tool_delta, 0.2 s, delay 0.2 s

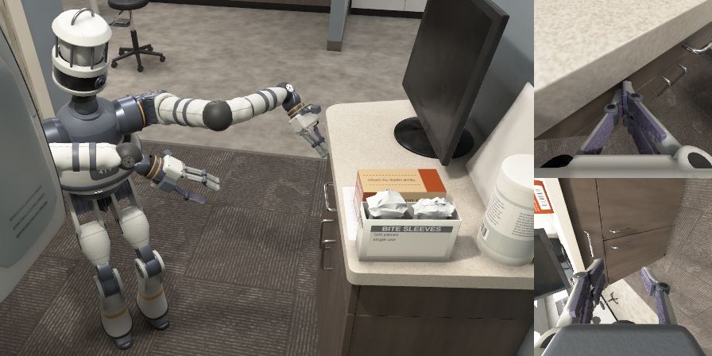R -164 833 1039, 78 60 15, -61 79 2, 60. L 191 896 1331, 59 66 -47, -62 0 -78, 0. Camera 949, 0 60 80, 100 0 0

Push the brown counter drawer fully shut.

R500500501 L491511474501501499540
